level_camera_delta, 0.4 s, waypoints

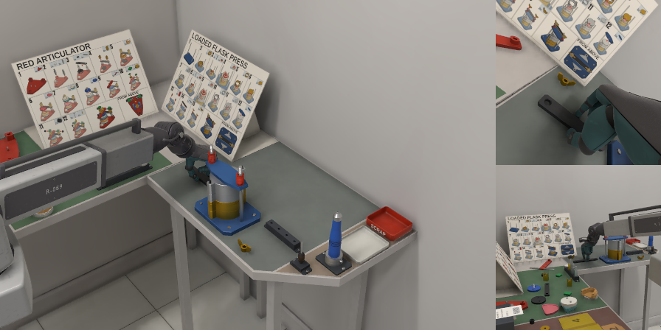R -151 1175 1623, 0 100 1, 78 0 62, 11, tips 15 27 121, 15 70 122, 7 36 86, -9 31 78, -18 32 70. Base. Camera 2029, -1 57 82, 100 1 0

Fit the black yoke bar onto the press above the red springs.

R500503500500500500499t500502501i500500501m500500500r500500500l501500500 B500500500
